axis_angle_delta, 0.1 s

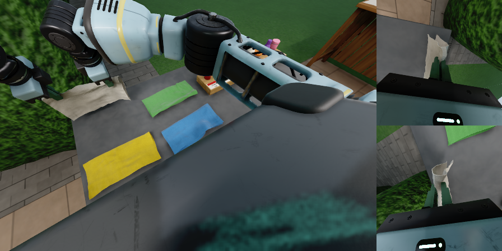R 652 27 951, 33 0 -94, -94 4 -33, 11. L 672 200 953, 33 -1 -94, 94 -4 33, 2. Base. Head -31 61. Camera 173 -34 1284, 42 -25 -87, -52 -85 0

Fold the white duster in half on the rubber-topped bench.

right position: 0.1 0.0 0.0; rotation: -0.61 -0.79 -0.02 0.5; gripper: 0.7
left position: 0.1 0.0 0.0; rotation: 0.16 -0.99 -0.03 0.8; gripper: 0.0
